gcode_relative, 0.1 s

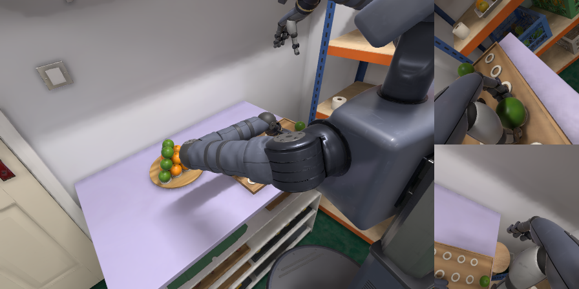R 500 -60 453, 0 0 -100, 100 0 0, 96, tips 15 -12 123, 21 106 124, 4 106 125, -13 107 122, -28 104 102. L 412 -31 42, 0 0 -100, -17 98 0, 46, tips 15 -16 125, 24 -77 126, 6 -77 126, -10 -40 66, -21 -39 59. Base. Camera -197 464 706, 75 -23 -62, -38 -92 -11

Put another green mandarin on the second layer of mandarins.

T2 G91 G1 X0.0 Y0.0 Z0.0 A0.0 B0.0 C0.0 S29.5
T2 M100 (thumb) 0.4 1.2 -0.4
T2 M100 (index) -0.3 -2.9 -0.3
T2 M100 (middle) 0.0 -3.1 -0.2
